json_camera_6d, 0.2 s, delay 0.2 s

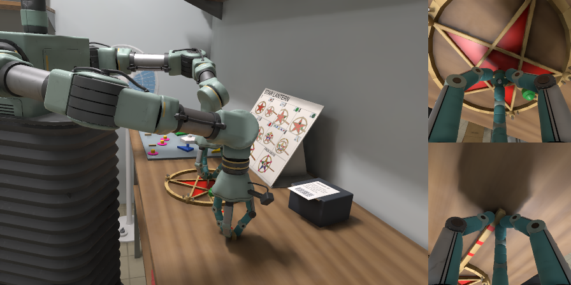R 36 203 750, -6 96 28, -96 2 -29, 7, tips 0 -17 146, 6 6 143, -6 6 143. L -17 95 1005, -6 96 28, 99 10 -13, 23, tips 0 19 146, 17 -10 146, -17 -10 146. Base. Camera 418, 6 -96 -28
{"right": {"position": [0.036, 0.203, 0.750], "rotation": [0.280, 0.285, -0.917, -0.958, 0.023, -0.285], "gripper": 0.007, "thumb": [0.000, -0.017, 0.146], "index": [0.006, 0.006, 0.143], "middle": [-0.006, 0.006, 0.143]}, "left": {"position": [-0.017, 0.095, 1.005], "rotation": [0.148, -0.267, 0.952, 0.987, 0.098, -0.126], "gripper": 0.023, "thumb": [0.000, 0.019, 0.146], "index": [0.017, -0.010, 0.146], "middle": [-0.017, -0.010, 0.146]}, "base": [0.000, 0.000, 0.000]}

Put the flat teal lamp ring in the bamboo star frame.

{"right": {"position": [0.036, 0.203, 0.750], "rotation": [0.280, 0.285, -0.917, -0.958, 0.022, -0.286], "gripper": 0.000, "thumb": [0.001, -0.004, 0.140], "index": [0.000, -0.004, 0.138], "middle": [-0.002, -0.001, 0.139]}, "left": {"position": [-0.017, 0.106, 1.008], "rotation": [0.148, -0.266, 0.953, 0.987, 0.097, -0.126], "gripper": 0.008, "thumb": [0.000, 0.016, 0.145], "index": [0.013, -0.008, 0.144], "middle": [-0.013, -0.008, 0.144]}, "base": [0.000, 0.000, 0.000]}
